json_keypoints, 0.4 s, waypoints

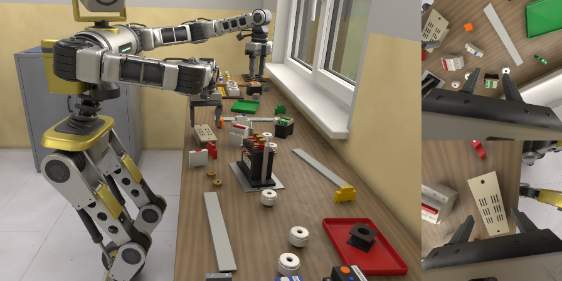R 354 120 70, 0 0 -100, -96 -29 0, 82. L 536 299 231, 0 0 -100, 63 77 0, 48. Base. Camera 490 -1053 502, -9 92 -39, 99 11 3
{"right": {"points": [354.0, 120.6, 190.3, 402.9, 134.8, 70.3, 305.5, 105.6, 70.3]}, "left": {"points": [535.6, 298.6, 351.4, 557.3, 325.0, 231.5, 514.0, 272.1, 231.4]}, "base": [0.0, 0.0, 0.000]}

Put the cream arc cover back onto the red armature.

{"right": {"points": [353.1, 120.5, 139.1, 401.4, 137.1, 19.2, 305.5, 103.3, 19.1]}, "left": {"points": [535.5, 298.6, 351.4, 557.2, 325.0, 231.4, 513.9, 272.1, 231.4]}, "base": [0.0, -0.1, 0.000]}
